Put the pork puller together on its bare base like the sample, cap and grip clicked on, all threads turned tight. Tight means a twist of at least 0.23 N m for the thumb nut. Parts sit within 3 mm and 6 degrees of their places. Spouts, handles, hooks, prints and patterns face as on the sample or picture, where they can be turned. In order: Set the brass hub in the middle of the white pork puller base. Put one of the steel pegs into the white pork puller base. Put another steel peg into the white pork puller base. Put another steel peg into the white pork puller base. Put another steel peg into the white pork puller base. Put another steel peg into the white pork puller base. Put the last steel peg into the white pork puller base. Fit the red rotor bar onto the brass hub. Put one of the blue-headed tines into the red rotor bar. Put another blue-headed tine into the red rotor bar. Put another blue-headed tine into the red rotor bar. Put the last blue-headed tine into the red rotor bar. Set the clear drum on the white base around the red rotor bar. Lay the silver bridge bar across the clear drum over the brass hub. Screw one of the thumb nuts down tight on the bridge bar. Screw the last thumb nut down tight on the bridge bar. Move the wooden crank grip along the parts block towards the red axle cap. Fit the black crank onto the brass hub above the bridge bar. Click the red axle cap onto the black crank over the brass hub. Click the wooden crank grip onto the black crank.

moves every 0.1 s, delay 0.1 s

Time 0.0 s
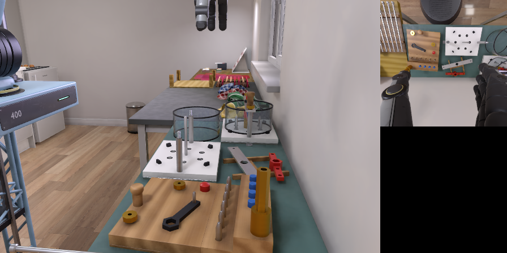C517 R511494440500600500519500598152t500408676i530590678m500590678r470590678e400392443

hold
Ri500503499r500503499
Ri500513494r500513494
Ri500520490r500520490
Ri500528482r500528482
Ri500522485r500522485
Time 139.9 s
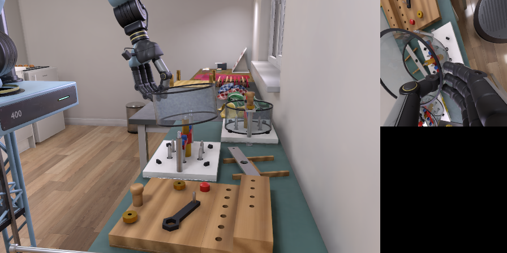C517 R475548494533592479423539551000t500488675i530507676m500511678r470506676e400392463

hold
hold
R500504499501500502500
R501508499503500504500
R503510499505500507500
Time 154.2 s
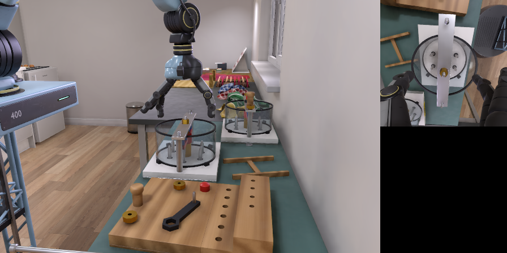C517 R497559480501600500401501516133t500420676i530625657m500577679r470622660e430405437

R499492489500505501500t500506499m500490499
R499493484501506501500t500506499m500489499
R499495479501507501500t500506500m500489500
R498496475500508501500t500508500m500489500
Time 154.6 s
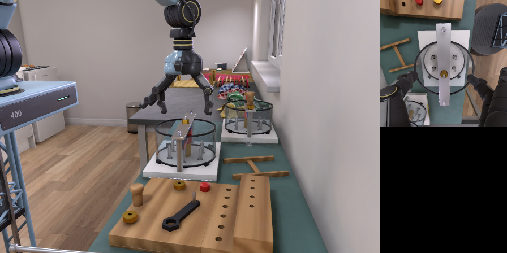C517 R496556475501600501403500524112t500428676i530625657m500564678r470621660e426403434

R498497472500508501500t500508500m500489500
R498499469500508501500t500509500m500488500
R498501468500508502500t500509500m500488496e494498493
R498502468500508502500t500509500m500488491
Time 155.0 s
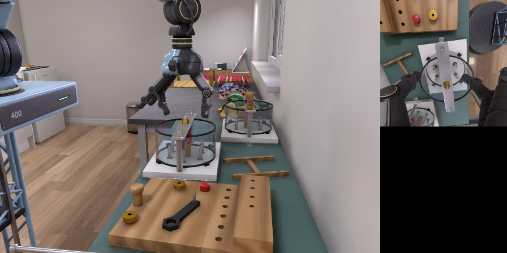C517 R495555462499600501407499535091t500436676i530625657m500551678r470621660e422402430

R498504469500508501500t500509500m500488486
R498506468500508501500t500509500m500490486
R498508469500507501500t500509500m500491491
R498509470500507501500t500510495m500496495
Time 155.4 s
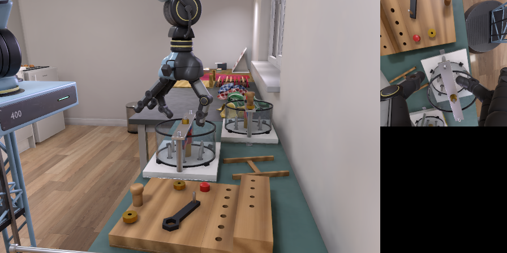C517 R494557448497600502411497546066t500446676i530625657m500535663r470621660e421402425

R497511470500507501500t500511490m500497498
R497514471500507501500t500511485
R498517473500507501500t500511485m500499500
R499519475500506501500t500509491
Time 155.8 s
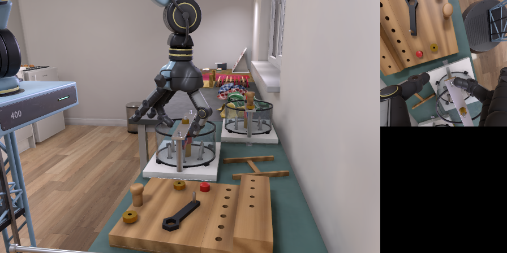C517 R493563435496600503417495556048t500460665i530625657m500531660r470621660e424405419

R499521477500506500500t500503502i500498502m500494498r500502498
R498522480500505500500t500495505i500499500m500499500r500504496
R498523484500504500500t500498499r500504496
R499523487500503500500t500502496i500501499
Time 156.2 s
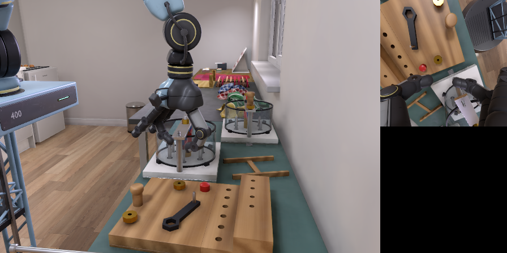C517 R492572426495600504422494562042t500463662i530623659m500528659r470620661e429410414

R500522491500502500500t500505496m500502501
R499520494500502500500t500503498i500503497m500495498r500503497
R500517497t500506498i500498501m500488495r500499500
R500514498t500500499i500503497m500501500r500505496
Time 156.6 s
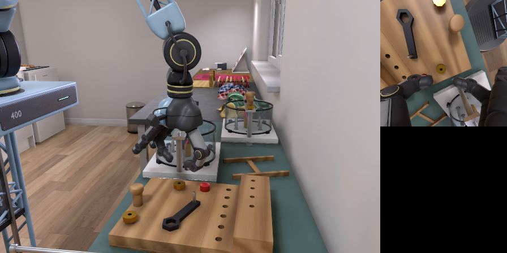C517 R492582422495600505424493565038t500466658i530621660m500528659r470619662e435415410

R500510499t500501500r500508493
R499508500i500509492
R500506500i500505496r500505496
R500504500i500505496
